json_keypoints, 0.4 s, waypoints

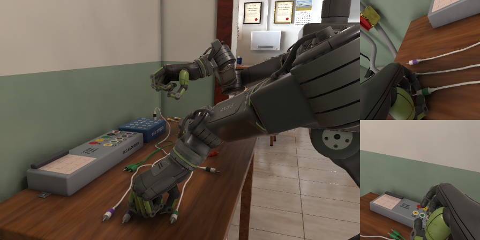R 457 88 200, 27 58 -77, 93 6 37, 12, tips 17 28 106, 17 67 107, 6 43 75, -10 40 66, -22 39 60. L 363 377 -5, 5 -6 -100, -84 -54 0, 1, tips 18 -35 105, 19 -57 107, 7 -45 63, -10 -42 57, -22 -42 51. Base. Camera 133 888 333, 31 -92 -23, -95 -32 1
{"right": {"points": [425.1, 17.8, 292.6, 442.1, 86.6, 194.5, 472.2, 88.5, 206.4], "thumb": [16.9, 27.6, 106.5], "index": [17.3, 66.7, 107.4], "middle": [6.5, 43.3, 74.5], "ring": [-9.8, 40.2, 66.1], "little": [-21.6, 38.9, 59.5]}, "left": {"points": [357.5, 384.5, 114.6, 354.2, 371.4, -5.1, 371.8, 382.8, -5.0], "thumb": [17.6, -34.6, 105.5], "index": [18.8, -56.6, 107.1], "middle": [6.6, -44.6, 63.1], "ring": [-9.9, -42.2, 56.5], "little": [-22.0, -41.7, 51.0]}, "base": [0.0, 0.0, 0.000]}

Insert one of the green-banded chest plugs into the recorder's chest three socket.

{"right": {"points": [425.7, 18.0, 292.4, 438.5, 86.6, 192.6, 476.9, 89.0, 207.7], "thumb": [15.9, 21.6, 106.5], "index": [16.3, 72.8, 107.4], "middle": [6.5, 43.3, 74.6], "ring": [-9.9, 40.1, 65.7], "little": [-21.4, 38.9, 59.6]}, "left": {"points": [357.8, 384.0, 126.6, 354.5, 371.1, 6.9, 371.3, 382.0, 7.0], "thumb": [18.1, -42.0, 102.3], "index": [19.9, -49.3, 103.7], "middle": [6.6, -44.7, 62.7], "ring": [-10.0, -42.5, 56.4], "little": [-21.7, -41.9, 50.5]}}
